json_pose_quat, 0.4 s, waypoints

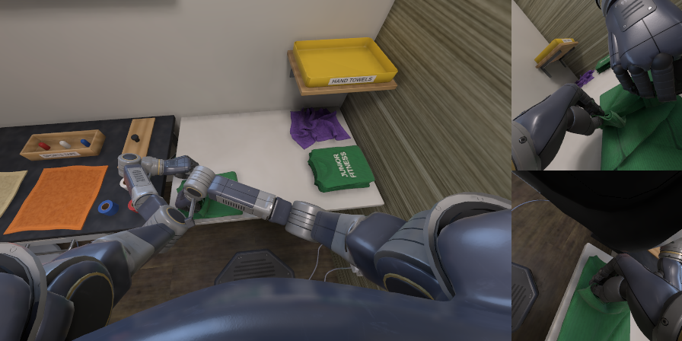R 339 190 866, 0 -20 -98, 17 96 -20, 0, tips 14 43 124, 22 52 126, 3 52 125, -12 47 122, -28 49 109. L 476 192 866, 0 -46 -89, -17 88 -45, 0, tips 13 -38 124, 22 -50 126, 4 -51 126, -13 -47 122, -28 -49 109. Base. Head -6 60. Camera 100 -5 1536, 49 -5 -87, -11 -99 0
{"right": {"position": [0.339, 0.190, 0.866], "rotation": [0.008, 0.087, 0.991, -0.100], "gripper": 0.000, "thumb": [0.014, 0.043, 0.124], "index": [0.022, 0.052, 0.126], "middle": [0.003, 0.052, 0.125], "ring": [-0.012, 0.047, 0.122], "little": [-0.028, 0.049, 0.109]}, "left": {"position": [0.476, 0.192, 0.866], "rotation": [0.022, 0.084, -0.969, 0.233], "gripper": 0.000, "thumb": [0.013, -0.038, 0.124], "index": [0.022, -0.050, 0.126], "middle": [0.004, -0.051, 0.126], "ring": [-0.013, -0.047, 0.122], "little": [-0.028, -0.049, 0.109]}, "base": [0.000, 0.000, 0.000], "head": [-0.106, 1.048]}

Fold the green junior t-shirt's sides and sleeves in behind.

{"right": {"position": [0.339, 0.192, 0.848], "rotation": [0.010, 0.087, 0.991, -0.099], "thumb": [0.022, 0.087, 0.096], "index": [0.018, 0.025, 0.112], "middle": [0.005, 0.038, 0.118], "little": [-0.028, 0.050, 0.109]}, "left": {"position": [0.474, 0.194, 0.848], "rotation": [0.022, 0.085, -0.969, 0.233], "thumb": [0.021, -0.080, 0.098], "index": [0.017, -0.024, 0.111], "middle": [0.005, -0.036, 0.118], "ring": [-0.013, -0.048, 0.122], "little": [-0.028, -0.050, 0.109]}}
